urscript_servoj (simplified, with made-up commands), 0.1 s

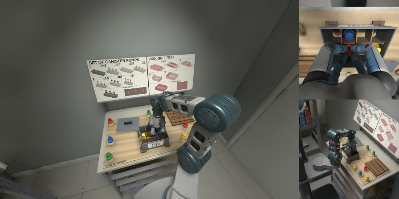R joints 38 -60 -7 131 -1 56 -23, 434 1 105, 0 1 -100, 70 71 1, 17, tips 0 -18 156, 18 0 156, 0 18 156, -18 0 156. Torso joints 577. Base. Camera 25 144 704, 78 -18 -60, -22 -97 0
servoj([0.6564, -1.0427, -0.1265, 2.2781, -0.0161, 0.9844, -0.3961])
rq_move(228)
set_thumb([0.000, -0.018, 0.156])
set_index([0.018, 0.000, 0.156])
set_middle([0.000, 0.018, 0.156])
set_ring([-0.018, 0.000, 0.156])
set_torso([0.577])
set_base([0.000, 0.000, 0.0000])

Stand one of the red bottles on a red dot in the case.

servoj([0.6556, -1.0423, -0.1091, 2.3002, -0.0148, 0.9421, -0.3973])
rq_move(251)
set_thumb([0.000, -0.003, 0.148])
set_index([-0.006, 0.000, 0.141])
set_middle([0.000, -0.007, 0.141])
set_ring([0.005, 0.000, 0.143])
set_base([0.000, 0.000, 0.0003])
